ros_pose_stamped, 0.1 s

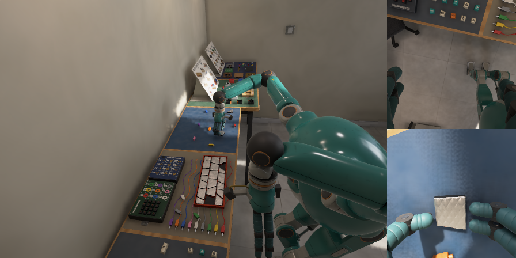R 431 -460 11, 0 2 -100, 42 91 1, 42, tips 0 -31 130, 12 29 131, -12 29 131. L 368 378 266, 0 0 -100, 0 -100 0, 126, tips 0 75 145, 12 -74 147, -12 -74 147. Base. Camera 468 758 786, 9 -85 -52, -100 -5 -8
right_pose: {position: {x: 0.4313, y: -0.4602, z: 0.0107}, orientation: {x: -0.214, y: -0.977, z: -0.008, w: 0.003}}
right_gripper: {position: 0.0425}
right_thumb: {thumb_x: 0.0000, thumb_y: -0.0306, thumb_z: 0.1297}
right_index: {index_x: 0.0115, index_y: 0.0292, index_z: 0.1309}
right_middle: {middle_x: -0.0115, middle_y: 0.0288, middle_z: 0.1306}
left_pose: {position: {x: 0.3683, y: 0.3780, z: 0.2657}, orientation: {x: 1.000, y: 0.000, z: 0.000, w: 0.000}}
left_gripper: {position: 0.1261}
left_thumb: {thumb_x: 0.0000, thumb_y: 0.0751, thumb_z: 0.1454}
left_index: {index_x: 0.0115, index_y: -0.0741, index_z: 0.1465}
left_middle: {middle_x: -0.0115, middle_y: -0.0741, middle_z: 0.1465}
base: {forward: 0.0000, left: 0.0000, turn_left: 0.000}

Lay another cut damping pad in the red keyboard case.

right_pose: {position: {x: 0.4307, y: -0.4605, z: 0.0063}, orientation: {x: -0.214, y: -0.977, z: -0.008, w: 0.002}}
right_gripper: {position: 0.0423}
right_thumb: {thumb_x: 0.0000, thumb_y: -0.0305, thumb_z: 0.1297}
right_index: {index_x: 0.0115, index_y: 0.0293, index_z: 0.1308}
right_middle: {middle_x: -0.0115, middle_y: 0.0289, middle_z: 0.1305}
left_pose: {position: {x: 0.3682, y: 0.3780, z: 0.2657}, orientation: {x: 1.000, y: 0.000, z: 0.000, w: 0.000}}
